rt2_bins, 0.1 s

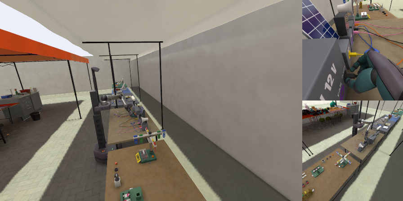R 539 -295 56, 66 -16 -74, -24 -97 0, 9, tips 16 30 124, 15 64 125, 7 44 73, -10 41 64, -21 39 59. Base. Camera 226 -2296 882, 28 92 -27, 95 -30 -5

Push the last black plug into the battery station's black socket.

0 128 128 128 128 128 128 232 127 129 128 128 128 128 128 128 128 128 128 128 128 128 128 128 128 128
